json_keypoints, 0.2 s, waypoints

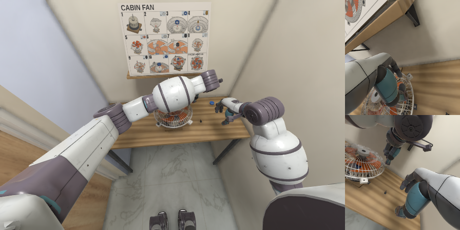R 510 -314 229, 13 -1 -99, 99 1 12, 58, tips 22 19 153, 34 97 155, 9 97 155. L 688 -163 207, 5 3 -100, -87 -50 -6, 11, tips 24 -36 133, 26 -81 135, 9 -54 92. Base. Head -5 51. Camera 141 -7 731, 62 -6 -78, -9 -100 0
{"right": {"points": [494.9, -313.2, 347.8, 471.2, -314.7, 223.9, 548.6, -313.6, 233.6], "thumb": [21.5, 18.9, 152.9], "index": [33.6, 97.4, 154.7], "middle": [8.8, 97.1, 154.7]}, "left": {"points": [682.3, -165.9, 327.3, 675.0, -170.3, 206.6, 701.8, -154.9, 208.4], "thumb": [23.8, -36.0, 133.0], "index": [25.9, -80.5, 135.0], "middle": [8.6, -54.2, 92.5]}, "base": [0.0, 0.0, 0.000], "head": [-0.090, 0.894]}

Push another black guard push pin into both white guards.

{"right": {"points": [495.0, -313.2, 347.9, 471.2, -314.8, 223.9, 548.5, -313.8, 233.6], "thumb": [21.3, 18.6, 153.0], "index": [33.6, 97.5, 154.7], "middle": [8.7, 97.9, 154.4]}, "left": {"points": [669.2, -157.1, 329.9, 660.9, -160.3, 209.2, 689.5, -149.1, 210.9], "thumb": [23.9, -35.8, 133.0], "index": [25.8, -80.6, 135.0], "middle": [8.6, -54.2, 92.6]}, "base": [0.1, 0.0, 0.000], "head": [-0.089, 0.894]}
